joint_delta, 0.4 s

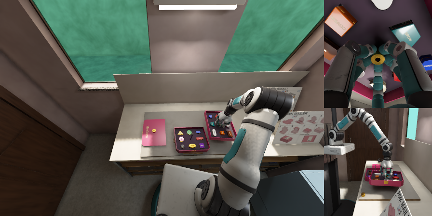R joints 19 48 91 0 41 -20, 614 -191 123, 0 0 -100, 100 2 0, 18, tips 0 -18 147, 16 -6 147, 10 13 147, -10 13 147, -16 -5 147. Torso joints 738. Base. Camera 21 200 921, 64 13 -76, 20 -98 0

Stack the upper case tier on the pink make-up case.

R436350660502491839485t500509496i489504494m492489493r507489493l512504493 B500500500
